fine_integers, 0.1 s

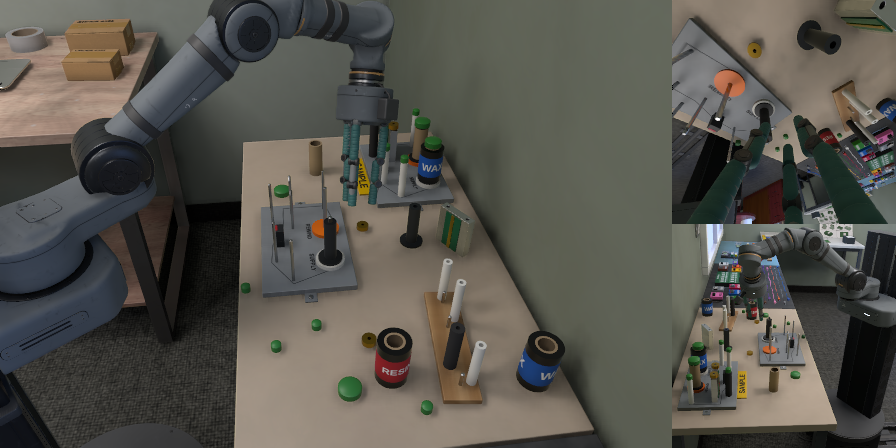R 570 -154 150, -34 -29 -90, 82 -56 -13, 43. Base. Camera 11 -723 718, 52 58 -62, 75 -66 0
57043,-15424,15012,26066,14337,-6854,4302,0,0,0

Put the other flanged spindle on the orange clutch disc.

58118,-15856,15019,25281,16557,-6422,4304,-19,15,1
